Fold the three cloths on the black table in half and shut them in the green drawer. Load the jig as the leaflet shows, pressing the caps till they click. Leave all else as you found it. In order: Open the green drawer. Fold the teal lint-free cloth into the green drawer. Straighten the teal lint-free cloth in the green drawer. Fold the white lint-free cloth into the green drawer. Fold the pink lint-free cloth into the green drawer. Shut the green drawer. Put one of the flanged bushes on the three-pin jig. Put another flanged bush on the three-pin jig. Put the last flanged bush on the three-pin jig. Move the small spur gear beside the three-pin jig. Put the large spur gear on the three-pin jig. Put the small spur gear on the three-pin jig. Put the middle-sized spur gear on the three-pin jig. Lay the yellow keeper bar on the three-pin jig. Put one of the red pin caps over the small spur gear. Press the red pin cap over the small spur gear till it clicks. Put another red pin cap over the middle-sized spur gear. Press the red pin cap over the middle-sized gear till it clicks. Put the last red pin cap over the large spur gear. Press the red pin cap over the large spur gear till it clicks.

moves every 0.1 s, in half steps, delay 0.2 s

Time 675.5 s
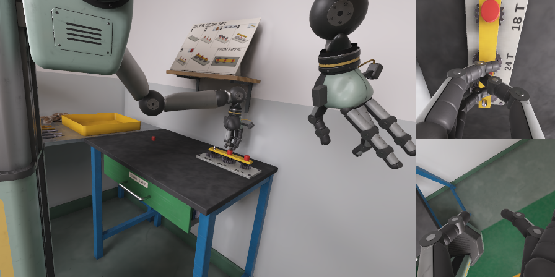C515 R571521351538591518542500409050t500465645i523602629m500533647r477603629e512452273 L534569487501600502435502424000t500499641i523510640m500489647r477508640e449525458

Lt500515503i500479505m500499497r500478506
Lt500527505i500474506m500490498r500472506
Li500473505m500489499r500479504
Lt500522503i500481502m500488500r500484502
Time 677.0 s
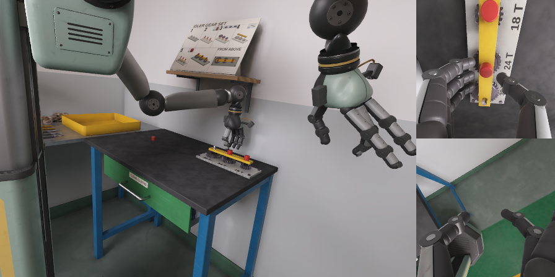C515 R571521351538591518542500409050t500465645i523602629m500533647r477603629e512452273 L534568487501600501435502424034t500527645i523475646m500475647r477476647e449525458

L496514498
L496514498
hold
L497502501
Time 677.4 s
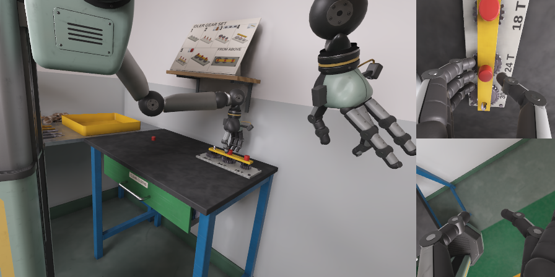C515 R571521351538591518542500409050t500465645i523602629m500533647r477603629e512452273 L533572487501600501435502424034t500527645i523475646m500475647r477476647e448525458

Lt500498500i500501500m500502500r500502500
Lt500495500i500505500m500505500r500506500
Lm500505500
Lt500495500i500505500m500505500r500506500
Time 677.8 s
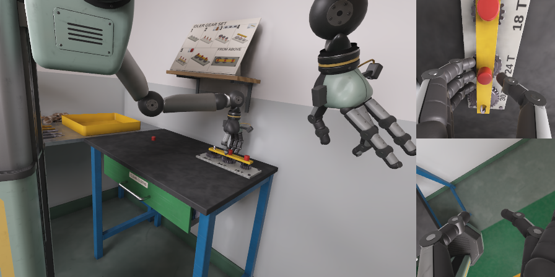C515 R571521351538591518542500409050t500465645i523602629m500533647r477603629e512452273 L533573487501600501435502424033t500526645i523476646m500476647r477476647e448526458

Lt500495500i500505500m500505500r500506500
Lt500495500i500505500m500501500r500506500
Lt500495500i500505500r500506500
Lt500498500i500505500r500506499
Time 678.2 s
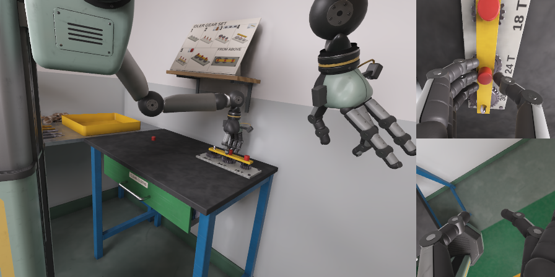C515 R571521351538591518542500409050t500465645i523602629m500533647r477603629e512452273 L533573487501600501435502424023t500521645i523482646m500480647r477483647e448526458

Lt500500499i500505500r500506499
Lt500501500i500505500r500506500
Li500505500
Li500505500r500504500
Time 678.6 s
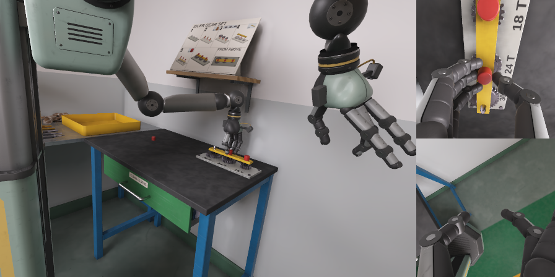C515 R571521351538591518542500409050t500465645i523602629m500533647r477603629e512452273 L533573487501600501435502424022t500519645i523487647m500479647r477490646e448526458

Li500505500r500504500
Li500505500
Lt500496499i500500499m500503499r500501499
Lt500493498i500501499m500505499r500502499
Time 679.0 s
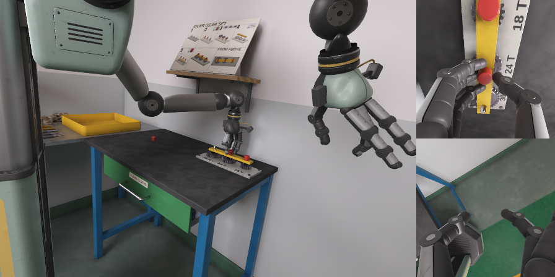C515 R571521351538591518542500409050t500465645i523602629m500533647r477603629e512452273 L533573487501600501435502424023t500520645i523493647m500480647r477495647e448526458

Lt500490496i500502498m500506498r500503498
Lm500506498
Lt500491497i500503499m500507498r500503499
hold
Lm500508498
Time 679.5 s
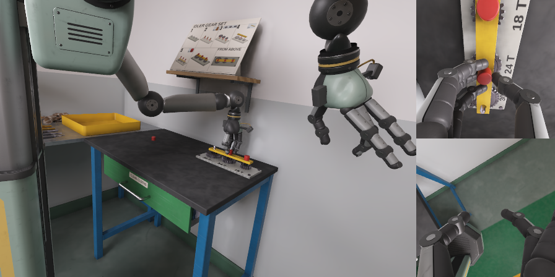C515 R571521351538591518542500409050t500465645i523602629m500533647r477603629e512452273 L533573487501600501435502424019t500517644i523495645m500480647r477498645e448526458

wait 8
L499496502
L499494502
L497494501
L497492501
hold
L497498501m500509497
hold
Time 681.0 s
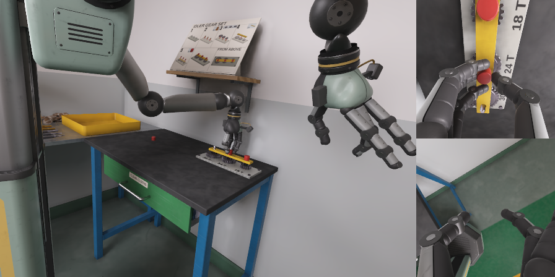C515 R571521351538591518542500409050t500465645i523602629m500533647r477603629e512452273 L533573487501600501435501424020t500517645i523497645m500480647r477500645e448526458

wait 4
Lt500494498m500506498
L499498502t500498500m500502500
Lt500501500m500499500
Li500499500r500499500
Lt500501499i500498500m500499500r500498500
Lm500499500
Lt500503499i500496500m500496499r500496500
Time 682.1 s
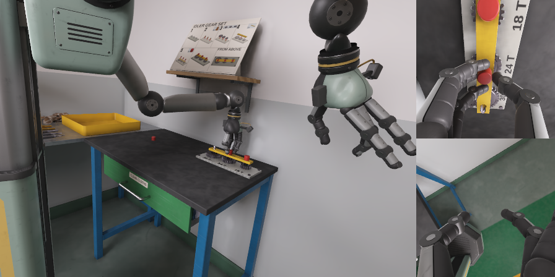C515 R571521351538591518542500409050t500465645i523602629m500533647r477603629e512452273 L533573487501600501435502424022t500519645i523497645m500479647r477500645e448526458

Lt500507500i500489501m500493500r500489501
Lt500511500i500482502m500491500r500482502
Li500481502m500492500r500482502
Lt500506500r500484501
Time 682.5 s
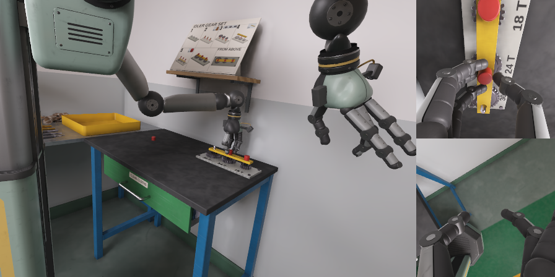C515 R571521351538591518542500409050t500465645i523602629m500533647r477603629e512452273 L534573487501600501435502424028t500522645i523493645m500476647r477495645e448526458

Lt500502500m500499499r500490500
Lt500499500i500497500m500501500r500494500
Li500498500m500503500
Lm500503500
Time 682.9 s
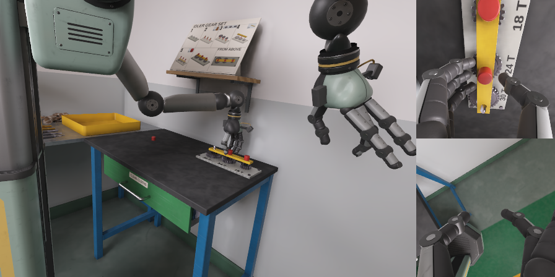C515 R571521351538591518542500409050t500465645i523602629m500533647r477603629e512452273 L534573487501600501435502424044t500530645i523475647m500469647r477476647e448526458

Lm500503500
hold
L495496502
L491486504504498497500
L486478511505498496500
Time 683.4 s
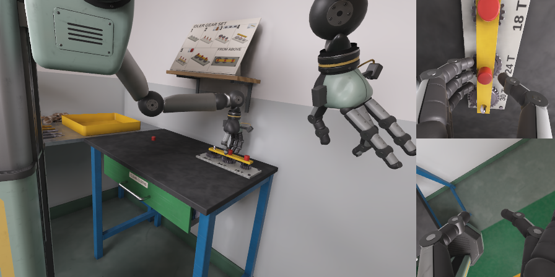C515 R571521351538591518542500409050t500465645i523602629m500533647r477603629e512452273 L533573487501600501435502424039t500529645i523473647m500472647r477474647e448526458

L476480517505500496500
L465484525505500494500
L453490534505500496500
L444494539504500497500
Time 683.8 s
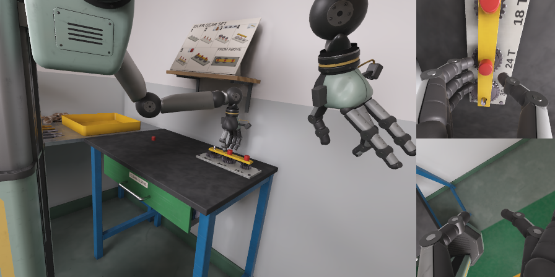C515 R571521351538591518542500409050t500465645i523602629m500533647r477603629e512452273 L531570489504600504436505423039t500529645i523473647m500473647r477474647e445528458

L439498541
L433500542503498499500
L436500541
L437500540
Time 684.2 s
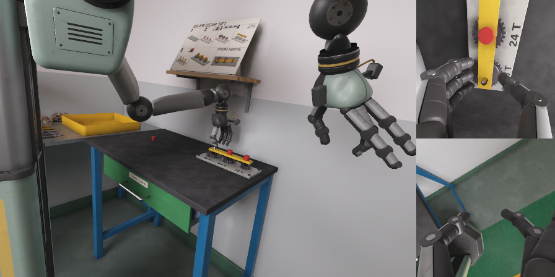C515 R571521351538591518542500409050t500465645i523602629m500533647r477603629e512452273 L520568497506600507436509424039t500529645i523473647m500473647r477474647e436532458

L438500538
L437502535
L438504533
L437506535
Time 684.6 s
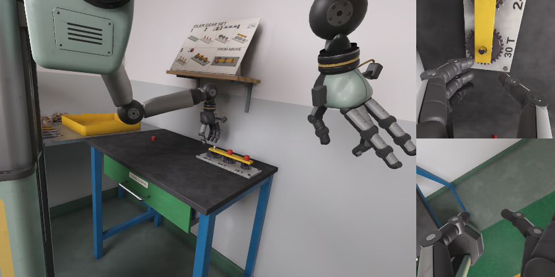C515 R571521351538591518542500409050t500465645i523602629m500533647r477603629e512452273 L506568505507599508437510423039t500529645i523473647m500473647r477474647e428536457

L437506535499500502500
L437506535
L437504535
L438506533499500502500
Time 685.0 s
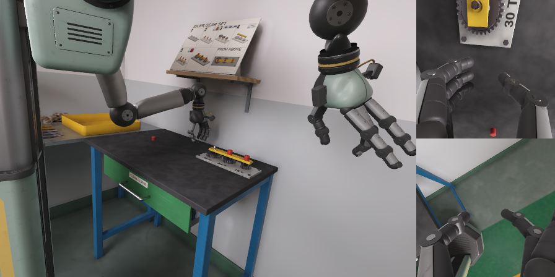C515 R571521351538591518542500409050t500465645i523602629m500533647r477603629e512452273 L493569513506600507437510423039t500529645i523473647m500473647r477474647e422538455

L438506533
L437506535499500502500
L437506535499500502500
L439508536499500502500
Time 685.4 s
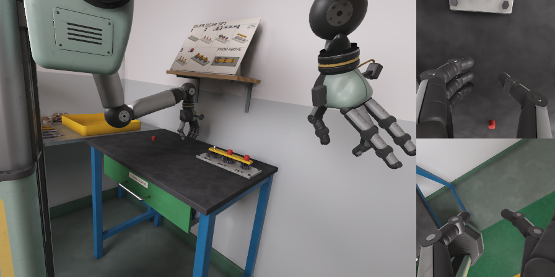C515 R571521351538591518542500409050t500465645i523602629m500533647r477603629e512452273 L479571520506600507436509423039t500529645i523473647m500473647r477474647e418539453

L437508535
L437508535499500502500
L437508535
L437508535499500502500
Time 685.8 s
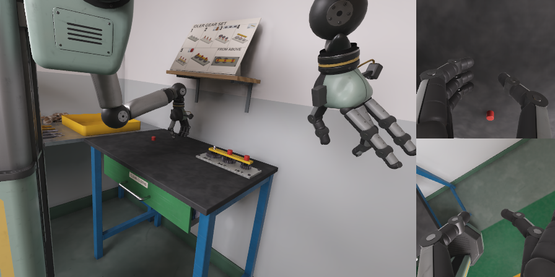C515 R571521351538591518542500409050t500465645i523602629m500533647r477603629e512452273 L466572528505600506436508423039t500529645i523473647m500473647r477474647e416540453

L440510534
L441510537499500502500
L439510536
L441508537
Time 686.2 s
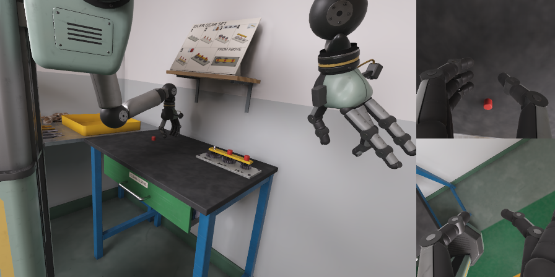C515 R571521351538591518542500409050t500465645i523602629m500533647r477603629e512452273 L453574535504600505436506423039t500529645i523473647m500473647r477474647e414540454

L440508539
L442510538
L446510535
L453508530
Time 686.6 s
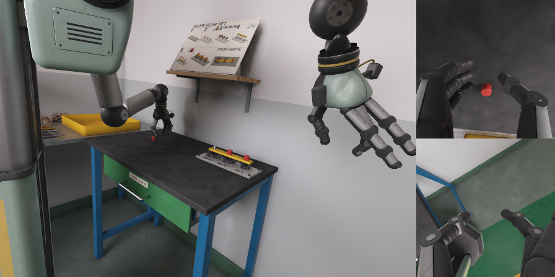C515 R571521351538591518542500409050t500465645i523602629m500533647r477603629e512452273 L440576543504600504436506423039t500529645i523473647m500473647r477474647e413540457

L466504523
L477502515
L487502507
hold
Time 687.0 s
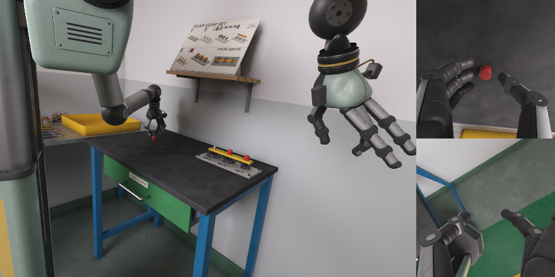C515 R571521352538591518542500409050t500465645i523602629m500533647r477603629e512452273 L430578550504600504436506423039t500529645i523473647m500473647r477474647e412539461

hold
Li500501500m500501500
Lt500497500i500503500m500503500r500502500
L500504500t500492498i500504499m500504499r500504499
L500508500t500499500i500502500m500502500r500501500
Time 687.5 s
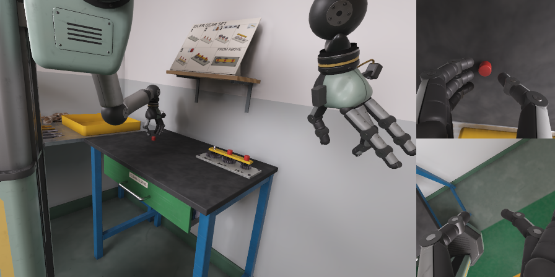C515 R571521351538591518542500409050t500465645i523602629m500533647r477603629e512452273 L429579551504600504436506423038t500529645i523473647m500473647r477474647e411539462

L499510502t500497500i500502500m500502500r500502500
L499510502497500501500t500489497i500506499m500506499r500506499
L500510500t500500501i500500501m500501500r500501500
L500508500i500499500m500499500r500499500
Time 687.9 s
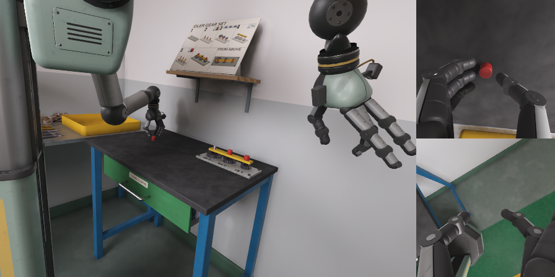C515 R571521351538591518542500409050t500465645i523602629m500533647r477603629e512452273 L429580551503600504436505423031t500525644i523476646m500476647r477476646e411539462

L498510499r500497501
L497510501
L497510501t500502500
L497508501
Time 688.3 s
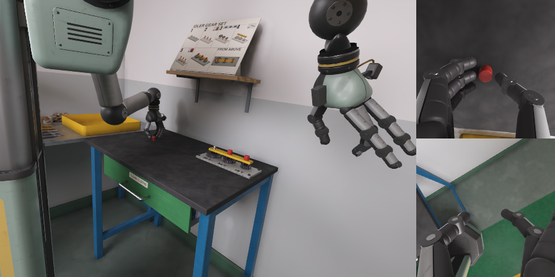C515 R571521351538591518542500409050t500465645i523602629m500533647r477603629e512452273 L429583551503600503436504423030t500524645i523477646m500477646r477477646e411539462

L498508499
hold
hold
hold
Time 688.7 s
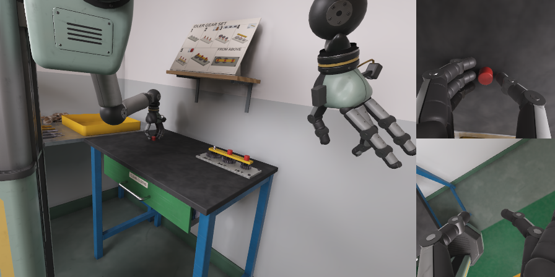C515 R571521351538591518542500409050t500465645i523602629m500533647r477603629e512452273 L429585551503600503436505423032t500526645i523476646m500476646r477476647e410539462

Lt500497500i500502500m500502500r500503500
L497500501t500495500i500505500m500504500r500505500
Lt500495500r500505500
Lt500495500i500505500m500504500r500505500
L497498501t500495500i500505500m500504500r500505500
Lt500495500i500505500m500504500r500505500
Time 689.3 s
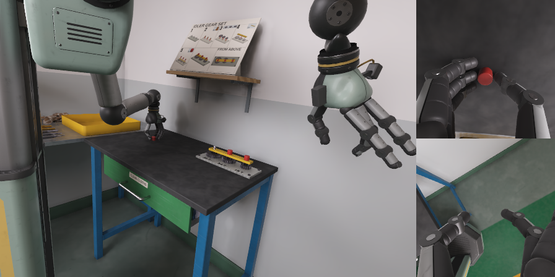C515 R571521351538591518542500409050t500465645i523602629m500533647r477603629e512452273 L429585551503600503436505423026t500522645i523480646m500479646r477480647e410539462

Lt500499500i500505500m500499500r500505500
Lt500501500i500505500r500505500
Li500505500r500505500
Li500505500m500501500r500506500
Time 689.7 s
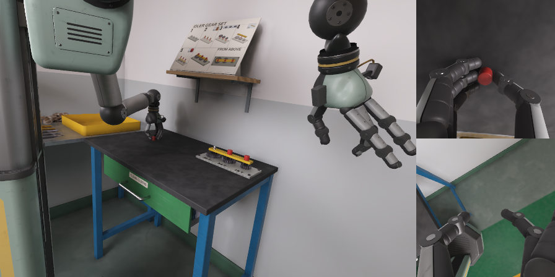C515 R571521351538591518542500409050t500465645i523602629m500533647r477603629e512452273 L429585551503600503436505423021t500519645i523485646m500480647r477485647e410539462

Li500505500r500506500
Li500505500r500506500
Li500505500r500505500
Lt500497499i500500499m500502499r500501499
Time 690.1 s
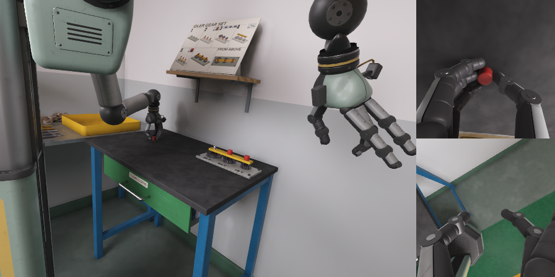C515 R571521351538591518542500409050t500465645i523602629m500533647r477603629e512452273 L429585551503600503436505423023t500520645i523490647m500480647r477491647e410539462

Lt500493498i500501499m500504499r500502499
Lt500491498i500501499m500505499r500502499
Lr500502499
Lt500495498m500506498
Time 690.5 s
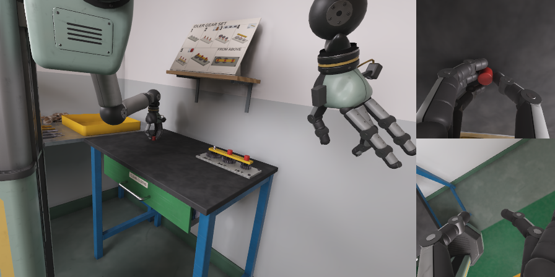C515 R571521351538591518542500409050t500465645i523602629m500533647r477603629e512452273 L429585551503600503436505423021t500519645i523494646m500480647r477495646e410539462

Li500502500m500508498
Lr500501500
Lt500496499
hold
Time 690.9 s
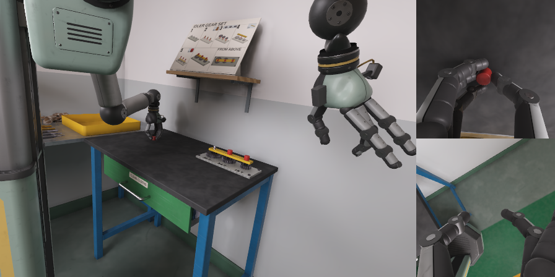C515 R571521351538591518542500409050t500465645i523602629m500533647r477603629e512452273 L429585551503600503436505423019t500516644i523495646m500479647r477497645e410539462

hold
hold
hold
hold
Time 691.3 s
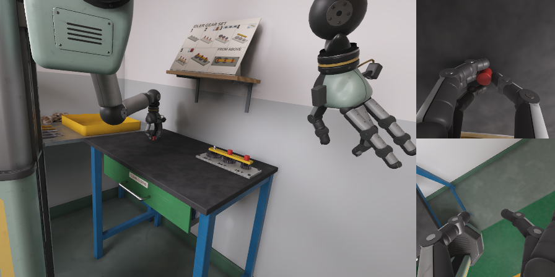C515 R571521351538591518542500409050t500465645i523602629m500533647r477603629e512452273 L429585551503600503436505423019t500517645i523496646m500480647r477498646e410539462

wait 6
L501492498
L505484496
L508474493503502499500
L514468491
L521470486e518498496
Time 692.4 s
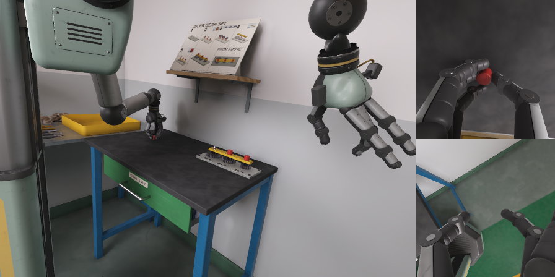C515 R571521352538591518542500409050t500465645i523602629m500533647r477603629e512452273 L430583551503600503436505423019t500517645i523496646m500480647r477498646e410539462

L526478484
L531484482
L533486479
L534486477
